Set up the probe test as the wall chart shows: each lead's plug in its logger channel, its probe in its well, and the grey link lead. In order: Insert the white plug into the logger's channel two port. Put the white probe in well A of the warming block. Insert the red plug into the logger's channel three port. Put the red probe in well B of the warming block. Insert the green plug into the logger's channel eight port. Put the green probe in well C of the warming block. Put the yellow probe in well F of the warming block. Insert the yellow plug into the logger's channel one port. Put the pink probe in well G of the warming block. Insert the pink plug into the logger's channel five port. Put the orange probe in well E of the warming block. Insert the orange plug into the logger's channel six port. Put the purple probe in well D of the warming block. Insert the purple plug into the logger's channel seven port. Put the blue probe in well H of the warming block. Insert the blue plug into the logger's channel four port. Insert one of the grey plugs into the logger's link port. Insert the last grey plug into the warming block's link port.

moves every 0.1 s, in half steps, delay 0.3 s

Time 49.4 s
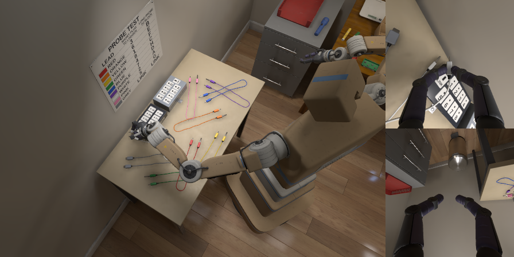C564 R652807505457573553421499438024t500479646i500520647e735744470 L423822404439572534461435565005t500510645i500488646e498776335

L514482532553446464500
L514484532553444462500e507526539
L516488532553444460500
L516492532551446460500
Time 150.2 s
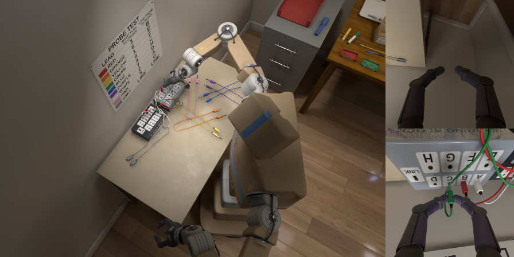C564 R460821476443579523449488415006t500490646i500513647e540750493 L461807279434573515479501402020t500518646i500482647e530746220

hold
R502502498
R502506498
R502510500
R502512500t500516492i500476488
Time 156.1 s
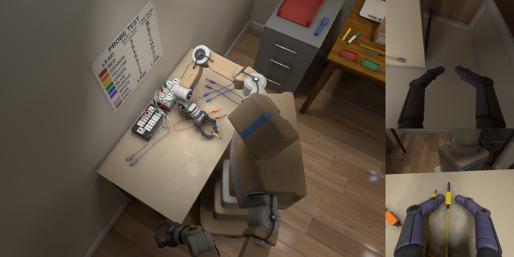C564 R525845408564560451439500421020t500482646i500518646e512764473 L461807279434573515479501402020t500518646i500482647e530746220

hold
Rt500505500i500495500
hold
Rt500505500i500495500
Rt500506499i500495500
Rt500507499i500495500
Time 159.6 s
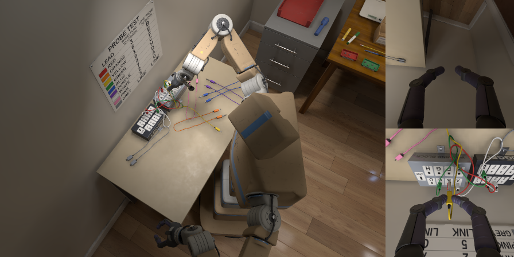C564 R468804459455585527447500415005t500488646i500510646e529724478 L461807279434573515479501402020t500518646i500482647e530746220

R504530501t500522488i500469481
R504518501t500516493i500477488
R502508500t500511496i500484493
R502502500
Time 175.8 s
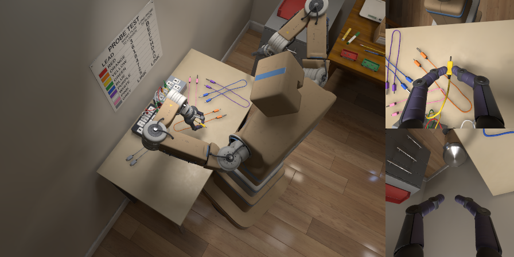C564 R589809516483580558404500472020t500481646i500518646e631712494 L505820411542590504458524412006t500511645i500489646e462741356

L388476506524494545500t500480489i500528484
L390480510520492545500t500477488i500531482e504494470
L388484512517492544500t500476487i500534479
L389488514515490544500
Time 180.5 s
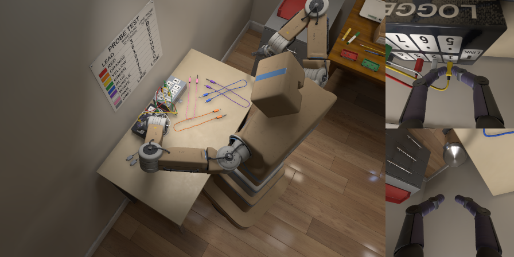C564 R589809516483580558404500472020t500481646i500518646e630712494 L427831420442569543449511414005t500510645i500489646e458753342

L502506496500500500500t500488494i500519491
L502500496t500500501i500501500
L502498498t500502500i500498500
L502496496t500504500i500496500
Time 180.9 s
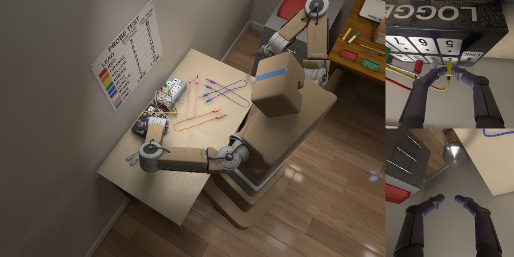C564 R589809516483580558404500472020t500481646i500518646e630713494 L427832420442569543449511414005t500510645i500489646e458753342

L511486489t500504499i500496500
L525468481
L546446468
L560432459502498500500t500501500
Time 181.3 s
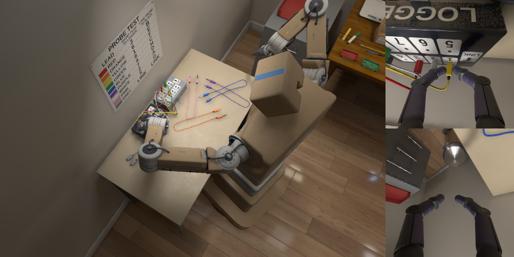C564 R589809517483580558404500472020t500481646i500518646e631712494 L427831420442569543449511415013t500514646i500485646e458753341

L564430470507494495500t500502501i500499500e506452497
L560438485511490489500e506454513
L546462506521482480500e504474513
L528482518528476473500
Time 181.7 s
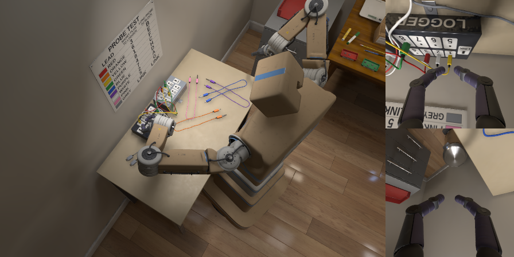C564 R589809516483580558404500472020t500481646i500518646e631712493 L437820413442568544450513415017t500517645i500483646e459749336

L516492520525480475500
L508496513516488484500
hold
L504498501502498498500
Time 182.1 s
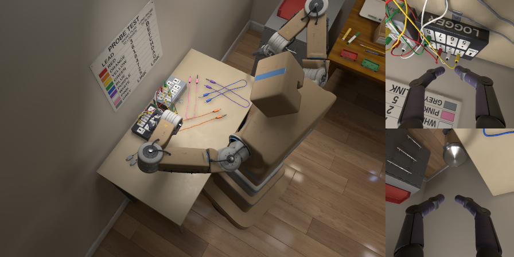C564 R589809517483580558404500472020t500481646i500518646e631712494 L445814415446569548465533413019t500518646i500482646e460743337

hold
hold
B500499498
B496493489
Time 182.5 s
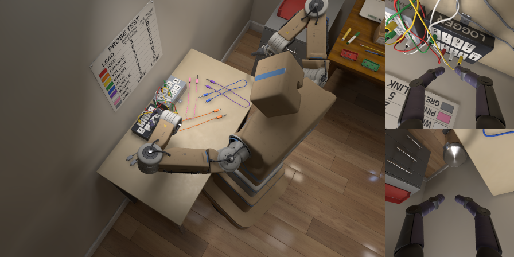C564 R589809516483580558404500472020t500481646i500518646e631712494 L446814416448569550470539413019t500518646i500482646e460743336

B489484473
B482473456
B478466444
B476464439
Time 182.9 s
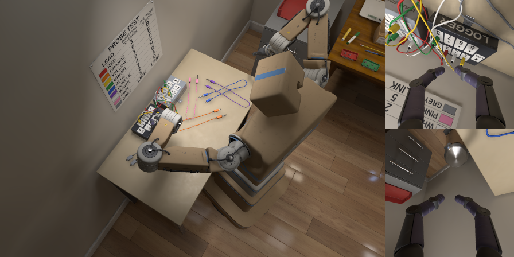C564 R593809517485580558403501474020t500481646i500518646e633712493 L448814420449570551468540414019t500518646i500482646e460743338

B476465440
B480471450
B487479466
B494491485
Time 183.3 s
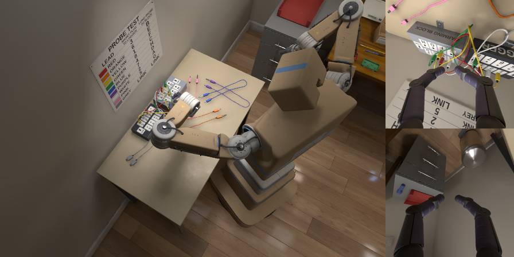C564 R633809516494580560401500490020t500481646i500518646e665712487 L474813444458569558454539420019t500518646i500482646e470743360

hold
hold
hold
hold
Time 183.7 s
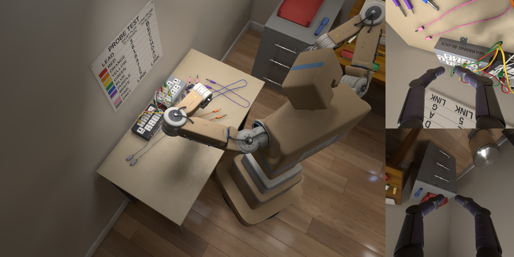C564 R652809514499580560400500498020t500481646i500518646e685712480 L487814455462569561448539424019t500518646i500482646e479744374

hold
hold
hold
L505498507505494489500t500502500i500498500
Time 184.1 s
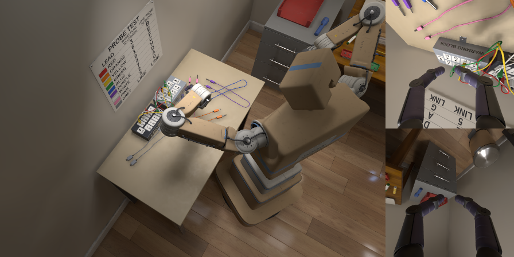C564 R651809513499580560400500498020t500481646i500518646e685712480 L487814454463569562448539424019t500518646i500482646e479743374

L512500518511486475500
L519504529520474456500t500502500i500498500
L523506537525464443500
L525508541526456435500
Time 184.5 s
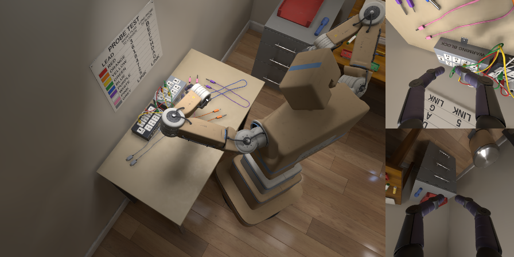C564 R651809513499580560400500498020t500481646i500518646e685712480 L487814455464570562453544424021t500519646i500482646e479744374

L527512544525454431500e498522514
L525514543521454428500e498522514
L523514543519454430500e500526514
L521516543517452432500e504530519
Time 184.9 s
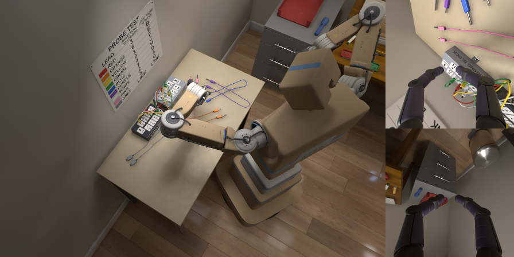C564 R651809513499580560400500498020t500481646i500518646e685712480 L492816464476572566498567426024t500521646i500480646e478748374

L521518543513452429500e505532521
L519520541511452431500e507530523
L520520537509452433500e505532521
L516518530505460444500
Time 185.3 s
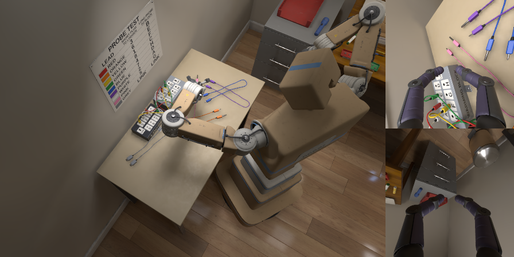C564 R651809513499580560400500498020t500481646i500518646e685712480 L497820473490572568556561444024t500521646i500480646e479753378

L511514522503470460500e506546513
L510508517502478470500e507564505
L507510511501482476500e510574501
L505510511501482476500e517578506
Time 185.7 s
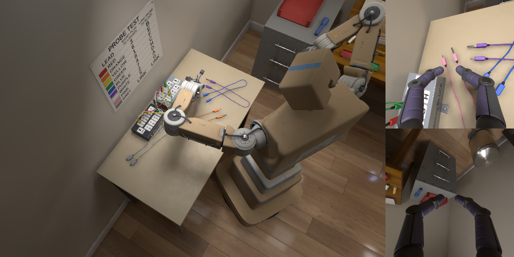C564 R651809513499580560400500498020t500481646i500518646e685713480 L500825481500572570591530470024t500521646i500480646e480759382

L505510511501480476500e521576507
L505514511501482478500e523566509
L506516513500484482500e523554511
L507518511502490488500e521540511
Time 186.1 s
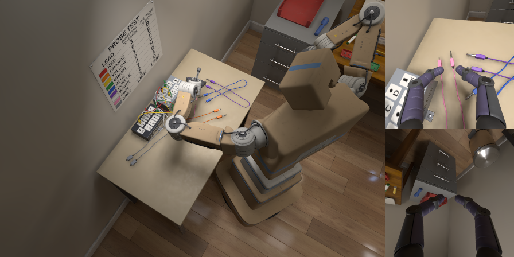C564 R651809513499580560400500498020t500481646i500518646e685712480 L502828485504571570599509485024t500521646i500480646e483777383

L505518507e515528506
L502512502
hold
hold
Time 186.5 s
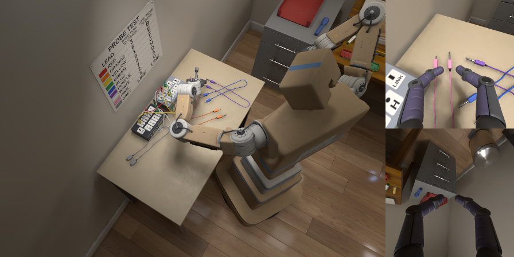C564 R651809513499580560400500498020t500481646i500518646e685712480 L503832487506571570600500493024t500521646i500480646e486785384

hold
L501508506e511512511
L502522516e520524519
L501532526e525524527
L500534530
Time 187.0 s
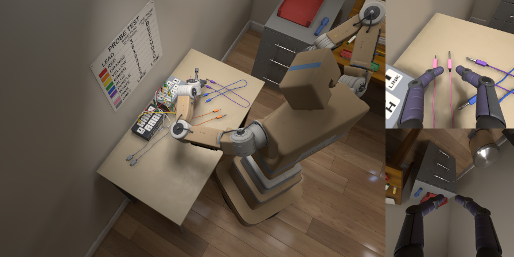C564 R651809513499580560400500498020t500481646i500518646e685712480 L503833487505571571600500493024t500521646i500480646e487787384

L501534522
L501530510
L502520502
L500512498
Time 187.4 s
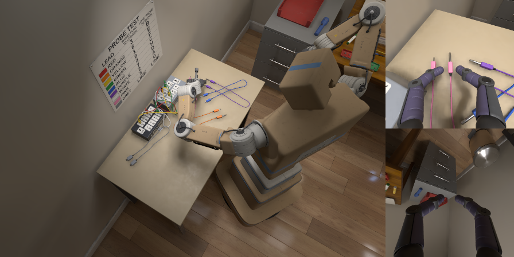C564 R651809513499580560400500498020t500481646i500518646e685712480 L503839492506571571600500492024t500521646i500480646e491791388

hold
hold
hold
hold
